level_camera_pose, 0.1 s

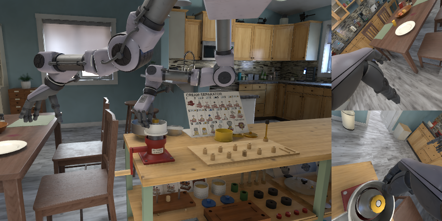R -80 266 1026, 11 99 12, -57 16 -81, 0, tips 15 41 123, 21 53 125, 5 51 125, -12 43 56, -28 40 51. L -442 195 830, 0 100 0, 97 0 -22, 96, tips 15 12 123, 26 -105 124, 5 -106 125, -16 -106 122, -40 -102 103. Base. Camera 1241, 0 19 98, 100 0 0
R480567507511599512443516419000t500500500i500500500m500500500r500500500l500500500 L390549458500600500597500478096t500500500i500500500m500500500r500500500l500500500 B500500500

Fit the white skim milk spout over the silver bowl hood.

R480572507511599512443516419000t504529484i499485493m500485492
